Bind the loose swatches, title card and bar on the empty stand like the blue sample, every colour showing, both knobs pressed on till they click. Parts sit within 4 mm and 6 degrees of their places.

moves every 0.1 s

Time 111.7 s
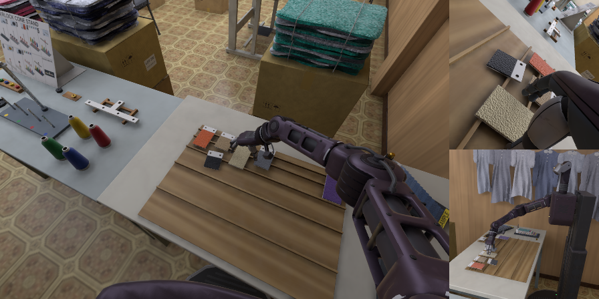C554 R516652357499600499410500543078t513494604i520584605m505585606r492534555l482532550e564582293 E515554

R489511508
hold
hold
hold
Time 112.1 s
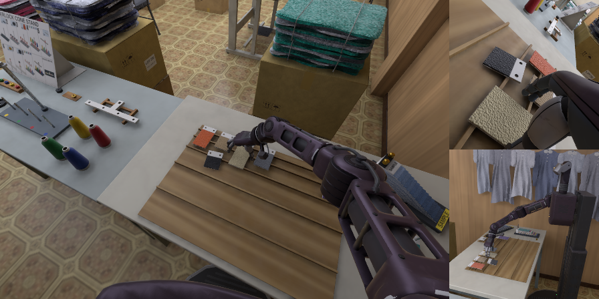C554 R514654359500600500410500544078t513494604i520584605m505585606r492534555l482532550e557584295 E515554

hold
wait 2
R499499498
hold
hold
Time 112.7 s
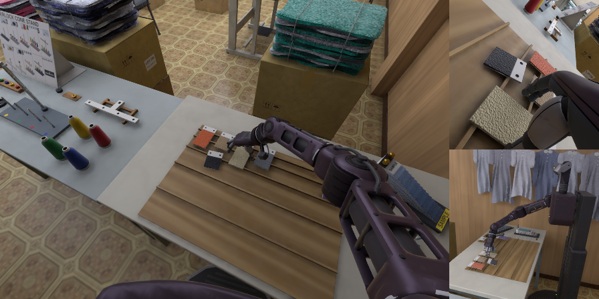C554 R514654359500600500410500544078t513494604i520584605m505585606r492534555l482532550e558584294 E515554

hold
R500506500t500507500i500494500m500495499
R500512499t500513500i500488500m500489499
R499510499t500512500m500489500
